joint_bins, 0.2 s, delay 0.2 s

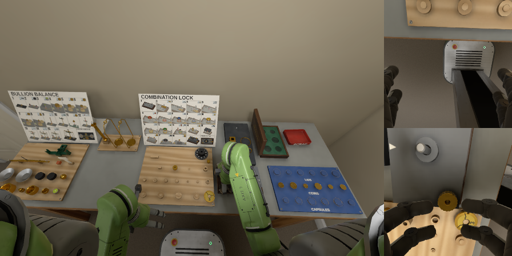R joints -13 -48 72 81 131 132 -43, 353 -134 84, 0 0 -100, -99 -13 0, 32, tips 18 -24 130, 18 24 131, -18 24 131, -18 -24 131. L joints -6 -52 22 145 115 154 -150, 188 187 120, 0 0 -100, 0 -100 0, 126, tips 18 74 147, 18 -74 147, -18 -74 147, -18 74 147. Torso joints 788. Base. Camera 105 2 797, 61 1 -79, 2 -100 0

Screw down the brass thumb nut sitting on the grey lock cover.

131 126 123 134 128 127 35 65 128 128 128 128 128 128 128 128 128 128 128 128 128 127 131 127 126 130 126 255 128 128 128 128 128 128 128 128 128 128 128 128 127 128 128 128
